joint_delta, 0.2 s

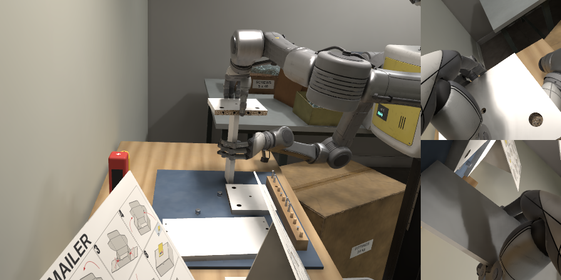R joints 0 18 -11 113 -129 19 59, 606 -142 127, 99 -16 4, 16 99 1, 23, tips 15 27 131, 26 72 133, 7 61 133, -10 69 129. L joints 90 36 -68 104 99 -56 -1, 564 -118 275, -4 -3 -100, -5 100 -2, 104, tips 8 18 128, 25 -124 128, 6 -123 129, -11 -123 127. Torso joints 683. Base. Camera 805 1023 590, -13 -93 -35, -99 12 6

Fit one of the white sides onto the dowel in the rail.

R500503497498501496498485t493539485i499487497m499495498r500494498 L501498498499499498503500t497483504i499506502m500506501r500505502 B500500500
